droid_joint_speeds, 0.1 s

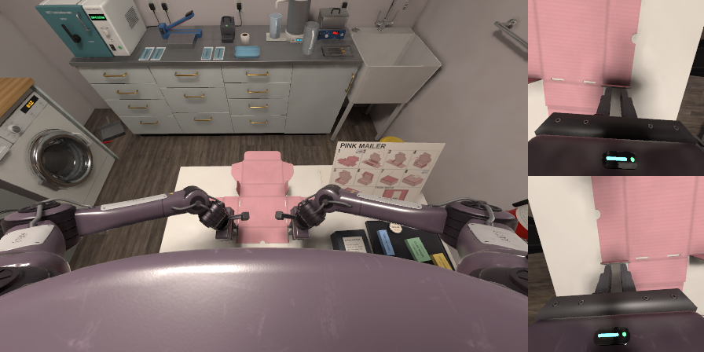R joints 38 44 -87 101 -50 -33 39, 309 -109 79, 0 18 -98, 100 1 0, 16. L joints 38 46 -87 102 -49 -33 38, 307 121 77, 0 -18 -98, -100 -1 0, 16. Torso joints 945. Base. Head 0 60. Camera 121 0 839, 50 0 -87, 0 -100 0

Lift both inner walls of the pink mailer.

[0.18, 0.09, 0.08, 0.10, -0.51, -0.11, 0.25, 0.86, 0.16, 0.11, 0.08, 0.11, -0.48, -0.10, 0.25, 0.86, -0.001, 0.000, 0.000, 0.00, 0.00, 0.00]
